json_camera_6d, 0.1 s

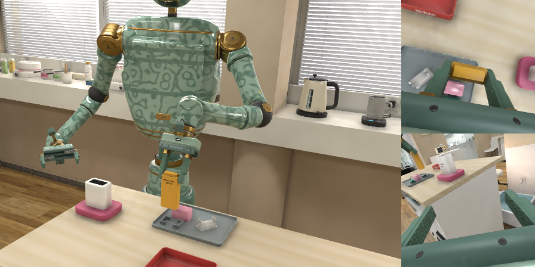R -538 111 1354, 41 35 -85, -91 11 -39, 110. L -84 125 1012, -25 94 -21, -92 -16 36, 51. Base. Camera 563, 6 -96 -28
{"right": {"position": [-0.538, 0.111, 1.354], "rotation": [0.043, -0.932, -0.361, -0.913, 0.110, -0.393], "gripper": 0.110}, "left": {"position": [-0.084, 0.125, 1.012], "rotation": [-0.308, -0.284, -0.908, -0.918, -0.164, 0.362], "gripper": 0.051}, "base": [0.000, 0.000, 0.000]}

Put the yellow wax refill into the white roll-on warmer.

{"right": {"position": [-0.538, 0.111, 1.354], "rotation": [0.042, -0.932, -0.361, -0.913, 0.110, -0.393], "gripper": 0.110}, "left": {"position": [-0.116, 0.089, 1.015], "rotation": [-0.301, -0.283, -0.911, -0.921, -0.162, 0.355], "gripper": 0.045}, "base": [0.000, 0.000, 0.000]}
